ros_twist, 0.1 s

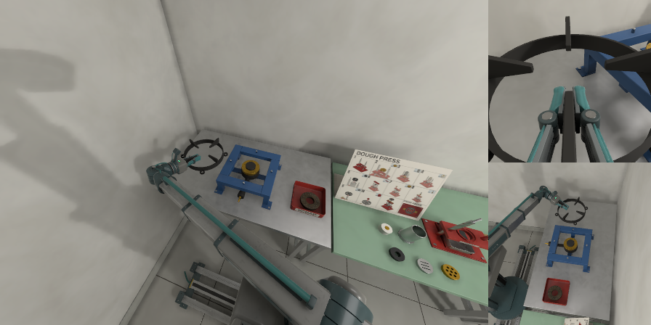R 520 642 168, 89 -37 -27, -38 -92 -1, 7. Base. Camera 29 196 837, 62 21 -76, 33 -95 0

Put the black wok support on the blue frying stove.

twist: {linear: {x: 0.040, y: -0.231, z: 0.008}, angular: {x: 0.02, y: -0.02, z: -0.37}}
gripper: {position: 0.000}
cmd_vel: {linear: {x: 0.000, y: 0.000}, angular: {z: 0.00}}
